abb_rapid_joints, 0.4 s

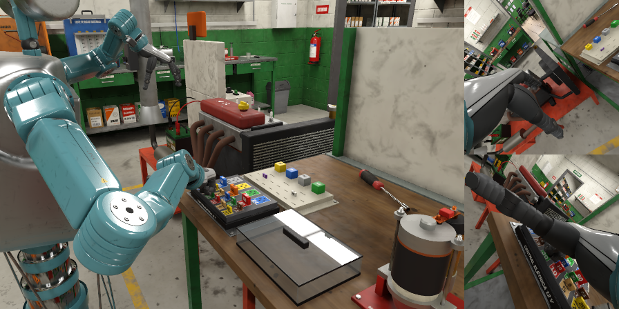R joints 24 65 -43 133 -150 42 -148, 421 -187 22, 22 14 -96, 78 56 26, 23, tips 122 2 32, 20 42 64, 5 39 65. L joints 97 47 -56 128 73 -109 71, 441 187 288, 0 0 -100, -100 0 0, 96, tips 15 12 123, 21 -106 124, 4 -106 125. Torso joints 287. Base. Camera 72 -958 480, 45 82 -36, 87 -49 -2
T_ROB_R: MoveAbsJ [24.0,64.7,-43.0,133.1,-149.9,42.2,-148.2], vmax, fine, tool0;
T_ROB_R: g_MoveTo 22.9;
T_ROB_R: Set_thumb [122.4,2.2,32.2];
T_ROB_R: Set_index [20.2,41.5,63.6];
T_ROB_R: Set_middle [4.6,38.6,64.9];
T_ROB_L: MoveAbsJ [97.4,46.7,-55.6,127.8,72.6,-108.7,70.6], vmax, fine, tool0;
T_ROB_L: g_MoveTo 96.0;
T_ROB_L: Set_thumb [15.2,12.0,123.1];
T_ROB_L: Set_index [21.2,-105.7,124.2];
T_ROB_L: Set_middle [4.1,-106.2,125.3];
Set_torso [287.3];
Set_base [0.0,0.0,0.0];

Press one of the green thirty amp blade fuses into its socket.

T_ROB_R: MoveAbsJ [26.3,66.3,-42.9,133.6,-145.5,43.6,-148.7], vmax, fine, tool0;
T_ROB_R: g_MoveTo 22.6;
T_ROB_R: Set_thumb [121.9,0.2,31.9];
T_ROB_R: Set_index [20.2,41.5,63.5];
T_ROB_R: Set_middle [4.7,37.6,66.3];
T_ROB_L: MoveAbsJ [97.6,46.7,-55.5,127.9,72.8,-108.8,70.7], vmax, fine, tool0;
Set_base [-0.1,0.2,0.0];
